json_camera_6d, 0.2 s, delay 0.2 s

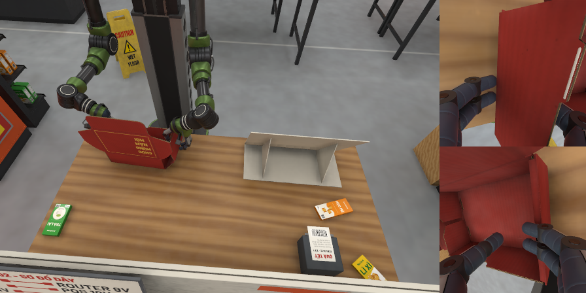R -442 -57 1104, 44 67 60, -86 12 49, 23, tips 0 -20 146, 12 20 147, -12 20 147. L -189 -14 1091, -33 53 78, -93 -33 -17, 40, tips 0 29 145, 12 -28 146, -12 -28 146. Base. Camera 955, 2 -61 -80
{"right": {"position": [-0.442, -0.057, 1.104], "rotation": [-0.255, 0.732, -0.632, -0.862, 0.124, 0.491], "gripper": 0.023, "thumb": [0.000, -0.020, 0.146], "index": [0.012, 0.020, 0.147], "middle": [-0.012, 0.020, 0.147]}, "left": {"position": [-0.189, -0.014, 1.091], "rotation": [-0.165, 0.781, -0.603, -0.930, -0.326, -0.168], "gripper": 0.040, "thumb": [0.000, 0.029, 0.145], "index": [0.012, -0.028, 0.146], "middle": [-0.012, -0.028, 0.146]}, "base": [0.000, 0.000, 0.000]}

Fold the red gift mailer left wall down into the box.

{"right": {"position": [-0.442, -0.050, 1.113], "rotation": [-0.252, 0.733, -0.632, -0.857, 0.135, 0.498], "gripper": 0.038, "thumb": [0.000, -0.021, 0.146], "index": [0.012, 0.026, 0.149], "middle": [-0.012, 0.042, 0.150]}, "left": {"position": [-0.142, -0.006, 1.080], "rotation": [-0.165, 0.783, -0.600, -0.919, -0.342, -0.194], "gripper": 0.002, "thumb": [0.000, 0.005, 0.137], "index": [0.012, -0.009, 0.141], "middle": [-0.012, -0.009, 0.141]}, "base": [0.000, 0.000, 0.000]}
